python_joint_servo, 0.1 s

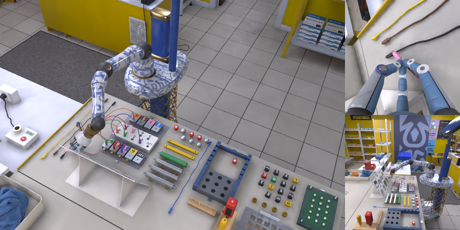R joints 13 78 53 58 -99 71 -76, 753 -24 876, 37 -50 -78, -46 63 -63, 0, tips 0 -5 148, 6 4 149, -6 4 148. Torso joints 572. Base. Camera 1516 964 2382, -62 -31 -72, -49 87 4
arm.servo_j([0.223, 1.361, 0.924, 1.016, -1.733, 1.245, -1.324])
arm.gripper.move(0.000)
arm.move_thumb(0.000, -0.005, 0.148)
arm.move_index(0.006, 0.004, 0.149)
arm.move_middle(-0.006, 0.004, 0.148)
torso.move(0.572)
base.move(0.000, 0.000, 0.000)

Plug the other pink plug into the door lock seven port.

arm.servo_j([0.228, 1.325, 0.931, 1.027, -1.707, 1.262, -1.342])
arm.gripper.move(0.002)
arm.move_thumb(0.000, 0.008, 0.142)
arm.move_index(-0.008, -0.005, 0.139)
arm.move_middle(0.009, -0.005, 0.138)
base.move(0.000, 0.000, 0.001)
